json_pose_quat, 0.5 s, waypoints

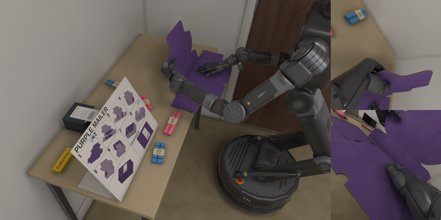R 442 -85 741, 20 17 -97, 86 44 26, 31, tips 56 104 75, 27 143 97, 5 156 99, -18 147 95, -40 123 85. L 621 120 938, 16 -98 10, -84 -8 54, 13, tips 14 -29 124, 21 -56 126, 4 -60 124, -14 -59 122, -29 -62 110. Base. Camera 92 1179 1769, 33 -62 -71, -88 -48 1
{"right": {"position": [0.442, -0.085, 0.741], "rotation": [0.043, 0.516, 0.846, 0.125], "gripper": 0.031, "thumb": [0.056, 0.104, 0.075], "index": [0.027, 0.143, 0.097], "middle": [0.005, 0.156, 0.099], "ring": [-0.018, 0.147, 0.095], "little": [-0.040, 0.123, 0.085]}, "left": {"position": [0.621, 0.120, 0.938], "rotation": [0.620, 0.614, -0.271, 0.406], "gripper": 0.013, "thumb": [0.014, -0.029, 0.124], "index": [0.021, -0.056, 0.126], "middle": [0.004, -0.060, 0.124], "ring": [-0.014, -0.059, 0.122], "little": [-0.029, -0.062, 0.110]}, "base": [0.000, 0.000, 0.000]}

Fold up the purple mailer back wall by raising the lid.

{"right": {"position": [0.435, -0.088, 0.726], "rotation": [0.018, 0.519, 0.849, 0.094], "gripper": 0.016, "index": [0.027, 0.138, 0.103], "middle": [0.005, 0.140, 0.114], "ring": [-0.017, 0.135, 0.107], "little": [-0.040, 0.122, 0.086]}, "left": {"position": [0.539, 0.112, 0.947], "rotation": [0.516, 0.541, -0.449, 0.489], "gripper": 0.037, "thumb": [0.015, -0.021, 0.124], "index": [0.021, -0.072, 0.126], "middle": [0.004, -0.073, 0.125], "ring": [-0.012, -0.078, 0.120], "little": [-0.027, -0.075, 0.109]}}
